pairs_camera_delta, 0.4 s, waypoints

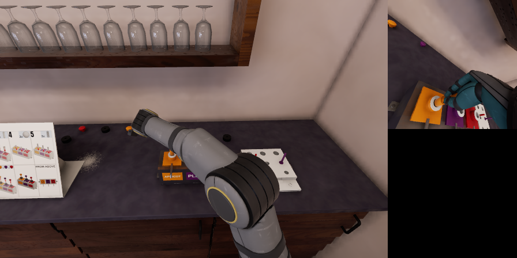R -89 62 684, 6 77 63, 39 -60 70, 0, tips 13 32 104, 17 44 105, 3 45 106. Base. Camera 662, 0 -78 -63

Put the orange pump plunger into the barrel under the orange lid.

position x=+0 y=+3 z=+2 thumb thumb_x=-1 thumb_y=+6 thumb_z=-2 index index_x=+0 index_y=-1 index_z=-1 middle middle_x=+0 middle_y=-5 middle_z=-3 | base forward=+0 left=+0 turn_left=+0.0
